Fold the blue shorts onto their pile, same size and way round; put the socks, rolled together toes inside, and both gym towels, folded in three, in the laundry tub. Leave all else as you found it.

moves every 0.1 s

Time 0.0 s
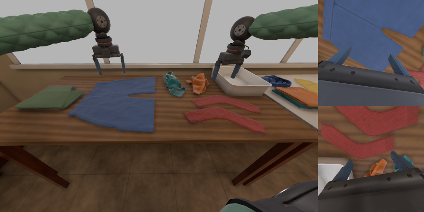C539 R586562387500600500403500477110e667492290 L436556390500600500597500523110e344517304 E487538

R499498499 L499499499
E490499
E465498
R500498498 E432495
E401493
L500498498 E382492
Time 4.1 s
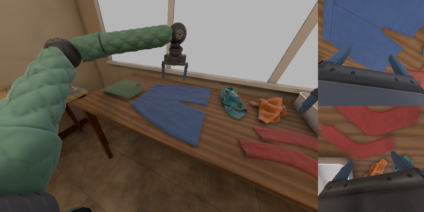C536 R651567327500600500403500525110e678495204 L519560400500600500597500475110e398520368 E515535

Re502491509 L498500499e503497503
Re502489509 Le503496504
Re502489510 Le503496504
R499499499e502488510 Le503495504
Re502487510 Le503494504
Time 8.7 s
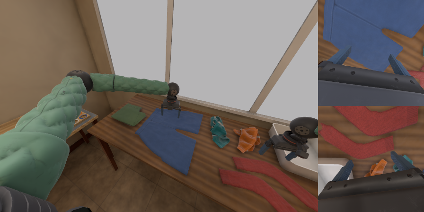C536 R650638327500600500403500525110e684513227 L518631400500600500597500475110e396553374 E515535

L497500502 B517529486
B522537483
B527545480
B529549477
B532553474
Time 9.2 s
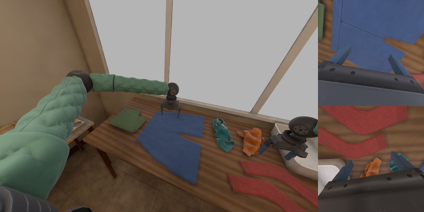C536 R650638327500600500403500525110e685512227 L519632400500600500597500475110e397553373 E515535

B533555474
B533555475
B532554475
B530550476
B528546479
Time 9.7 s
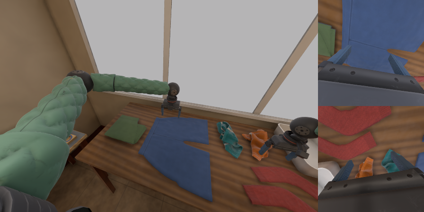C536 R651638326500600500403500525110e686513225 L519632399500600500597500475110e398552372 E515535

B524540482
B519533485
B514524489
B509515493
hold
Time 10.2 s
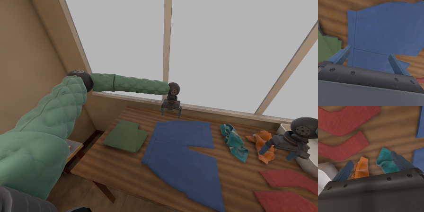C536 R651638326500600500403500525110e686513224 L520631399500600500597500475110e399552372 E515535

hold
hold
hold
hold
hold
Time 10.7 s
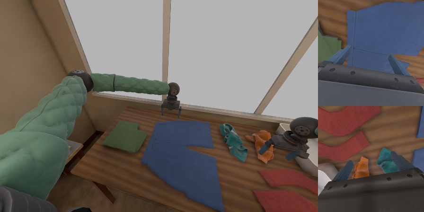C536 R651638327500600500403500525110e685513226 L519631400500600500597500475110e397553373 E515535

hold
hold
hold
hold
R499498499
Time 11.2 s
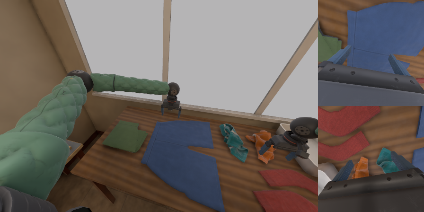C536 R651638326500600500403500525110e685513225 L519631400500600500597500475110e397552373 E515535

E490511
E469534
E448558
E440568
E453554
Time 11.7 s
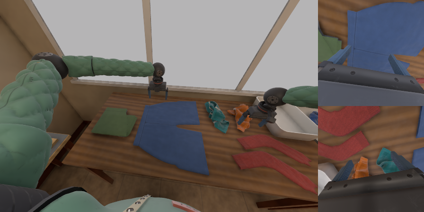C547 R632634352500600500400500509110e683508258 L490627402500600500600500491110e374548355 E505546

hold
hold
hold
hold
hold
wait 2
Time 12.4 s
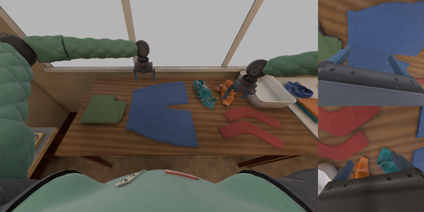C553 R620632366500600500400500499110e679506277 L473625402500600500600500501110e363546344 E500552

R499495498 L499496499
R499489498e496491509 L499490499e505494503
R499481499e496483509 L499481499e505486503
R499474499e497479508 L499474498e504482503
R499475498e497480508 L499476498e505483503
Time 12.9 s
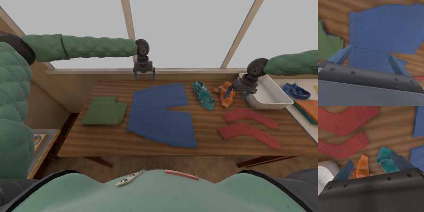C553 R620630366500600500400500499110e679507276 L473623402500600500600500501110e363546344 E500552

R499477498e497480509 L499478499e505483503
R500479499e496480511 L499480499e505484504
R500479499e496479510 L499479499e505484503
R499479499e496480510 L499480499e505484503
R499479498e497480510 L499479499e505483503
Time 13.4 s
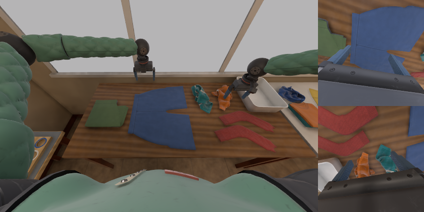C553 R620630366500600500400500499110e679507276 L473623402500600500600500501110e363546344 E500552

R499477498e497479510 L498478498e505482503
R499480498e496478512 L499480498e505483504
R499486498e495482513 L499487499e506487504
hold
R500498499
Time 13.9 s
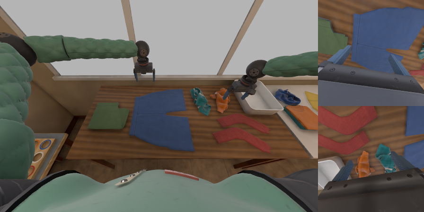C553 R620632365500600500400500499110e679506278 L473625402500600500600500501110e363546344 E500552

hold
hold
R499497498 L499497498
hold
R500498497
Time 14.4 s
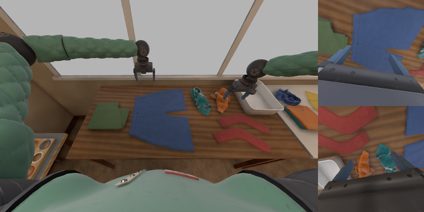C553 R620631365500600500400500499110e679506277 L473625402500600500600500501110e363546344 E500552

R502499496
R504499495500499499500
R506500493
R508501490499499499500
R510501487499499499500
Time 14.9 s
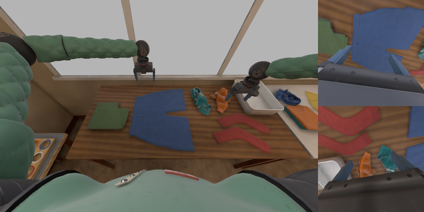C553 R623633362501600499400501498110e681507274 L473625402500600500600500501110e363546344 E500552

R511502486499498499500
R512504483499498499500
R513504482499498499500
R513506480499497499500
R513507479498496499500
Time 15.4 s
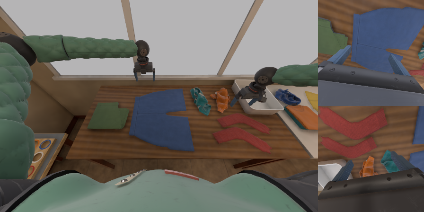C553 R630636354502600497400502493110e685512265 L473625402500600500600500501110e363546344 E500552

R512509477498496499500
R511510476498496499500e507513488
R509512475498495499500e508518487
R507513474498495499500e507520488
R504514473498494500500e507523487
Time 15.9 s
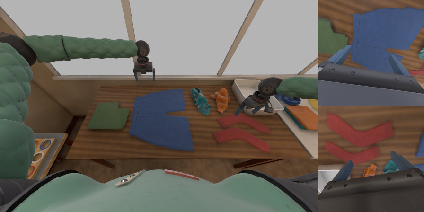C553 R635644342503600494401503484110e689520255 L473625402500600500600500501110e362546344 E500552

R500515473497493501500e508528486
R497516474497493501500e508533486
R494519475498492501500e508540485
R490520476498491501500e508546485
R485520477498490502500e508551484
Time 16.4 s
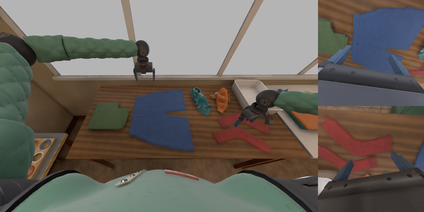C553 R632654330502599490405499470110e692531247 L473625402500600500600500501110e363546345 E500552

R482520479498490502500e506556486
R478520481498489502500e505557488
R475520482498488503500e503557491
R472519484499487503500e501557492
R468518487500487503500e498556497 Le505505504
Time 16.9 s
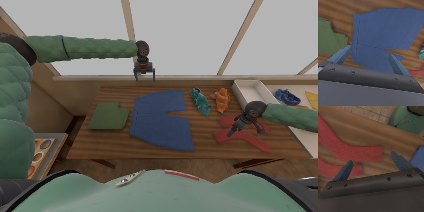C553 R620665321500599487414493450110e694552242 L473625402500600500600500501110e362546345 E500552

R466517487499486503500e496555501
R461516491500484503500e494556507
R457517490500484503500e493555510
R461511493501485503500e492545511
R461510494501484503500e491541515
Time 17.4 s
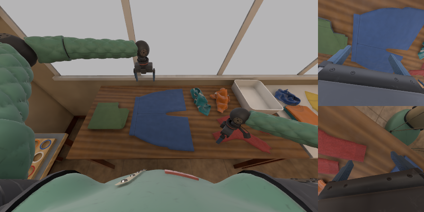C553 R601674317498599487431489429110e692575244 L473625402500600500600500501110e363547345 E500552

R461508495501484503500e490539518
R462505497502485502500e489536519
R462503497502485502500e488534521
R462502497502485501500e488531524
R465501498502485501500e487528525
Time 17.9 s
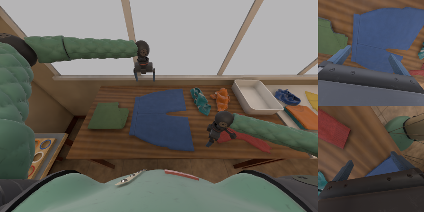C553 R581677315498599489454490412110e686592254 L474625402500600500600500501110e363547345 E500552

R467499498503486501500e487525523
R468498498503486501500e487523523
R470497498503486501500e486520524
R473497499503488500500e487517524
R474496499503488500500e487515524
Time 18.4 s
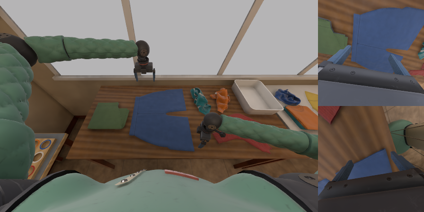C553 R566676315499600494477494403110e680602265 L474625402500600500600500501110e363547345 E500552

R477496498502489500500e488513522
R479496498502490500500e489511520
R482496499502491500500e490509519
R484496499502493500500e491507517
R486496498502494500500e492506515
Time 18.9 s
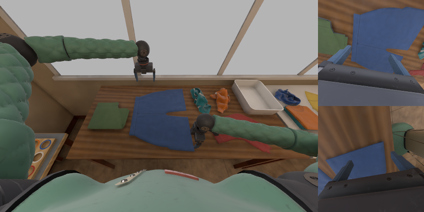C553 R556675314499600498494498400110e675607274 L474625402500600500600500501110e363547344 E500552

R489496499502494500500e493505513
R491497499501495499500e494505512
R494497499501497499500e495503509
R495498498501498500500
R497499498
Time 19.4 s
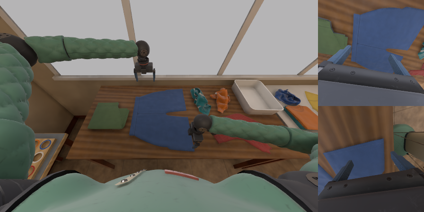C553 R553674314500600500501500400110e673608278 L474625402500600500600500501110e363547344 E500552

hold
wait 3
R498498499
hold
R499498498
hold
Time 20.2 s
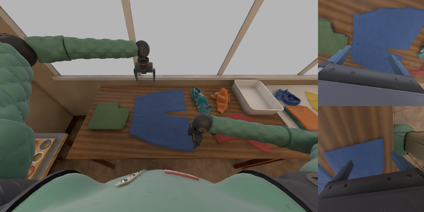C553 R553674314500600500501500400110e673609279 L474625402500600500600500501110e363547344 E500552

hold
L498499497
L495504491500504500500
R498500499500500500496 L491510483500509500495
R498501499 L487517474500513500500
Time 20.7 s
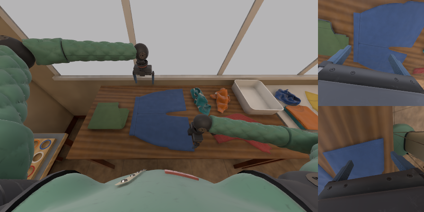C553 R552674314500600500501500400110e673609278 L471628397500600500600500492110e361548343 E500552

R499501498500500500494 L485521467500516500492e485511490
R499501498 L483522465500517499500e484509488
R499501498500500500497 L484522465500518500496
R499501498 L484522466500517500500
R500502499 L484522467500517500497
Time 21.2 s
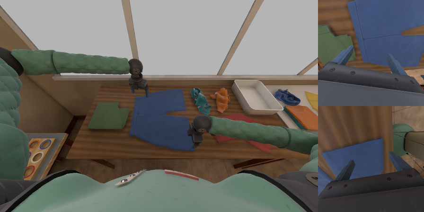C553 R553675314500600500501500400101e673609278 L464641380500600500592500462095e351552336 E500552

R500502499 L484521467500518500500
R499501498500500499495 L485520468500518500497e487509488
R499501498 L486520469499517500500e489506490
R499502498 L486520470499517500496
R500502498 L487519471500518500500
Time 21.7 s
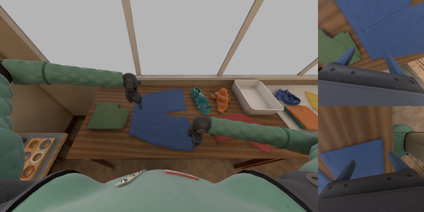C553 R553676313500600500501500400096e673610278 L457652364500600500575500434088e343556328 E500552

R500501498501500500495 L487517473500518500497
R500502498 L488518474500518500500
R499502498500500500500 L489517476500517500497
R499502498 L490517477500517500500
R500502498500500500495 L491516479500517500496e496504495
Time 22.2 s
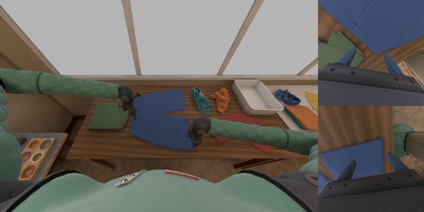C553 R553678313500600500501500400086e673610278 L451662351500600500549500413078e338561322 E500552

R500502498 L491515480500517500500e497502496
R500502498 L492513483500517500497
R500503498 L493513485500518500500
R500502498500500500495 L495512486500518500496
R500502498 L497512488500518500500
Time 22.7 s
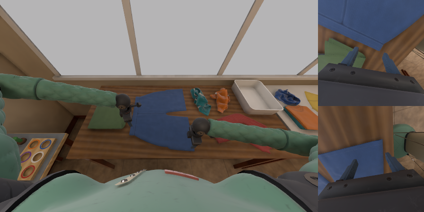C553 R553680313500600500501500400081e673611278 L448669343500600500519500402071e335562319 E500552

R500503497500500500495 L497512489500517500497
R500506497 L498518489500514500500
R499508495500500500490 L499525489500509500495e507511506
R499514493 L500535488e508517507
R500518492500500500494 L500538488500501500497e509522506
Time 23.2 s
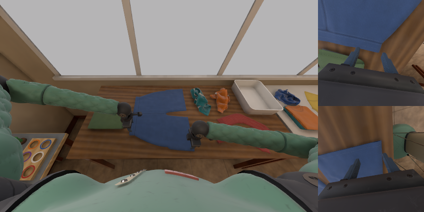C553 R553686311500600500501500400060e672613276 L447684338500600500501500400060e337568320 E500552

R500518491 L500531490e507520504
R500515491 L500517494e505511503
R500508494 L500506498
hold
hold
hold
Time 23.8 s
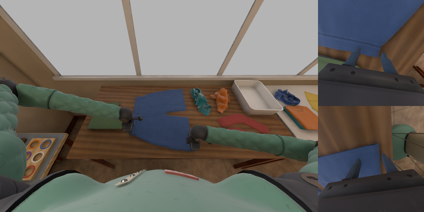C553 R553691308500600500501500400060e672615274 L447691336500600500501500400060e339573321 E500552

hold
hold
L499498498
hold
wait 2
R500502499 L500501499
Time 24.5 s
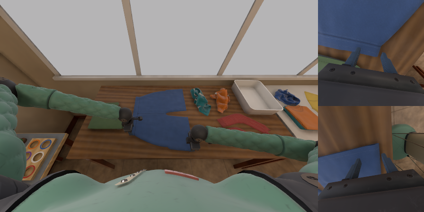C553 R553691308500600500501500400060e672615274 L447691336500600500501500400060e338573321 E500552

R500505499 L500504499
R500508498 L500508499
R500509498 L499510499
R500510498501500500500 L499511498
R500509498 L499510498
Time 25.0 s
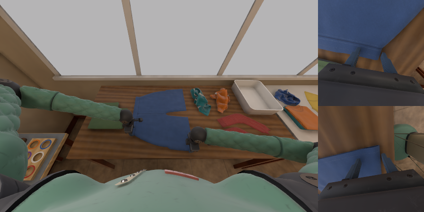C553 R553696307500600500501500400060e671616273 L447696336500600500501500400060e339576321 E500552

R500508498 L500508498
R500505498 L500505499
L500502499
hold
hold
R500502499 L500502499
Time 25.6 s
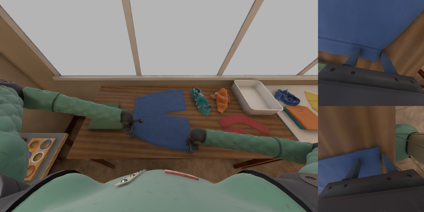C553 R553698307500600501501501400060e671617273 L447698336500600500501500400060e340578321 E500552

R500503499 L500503499
R500503499 L499503499
hold
hold
R500503499499500500492 L500503499499500500492
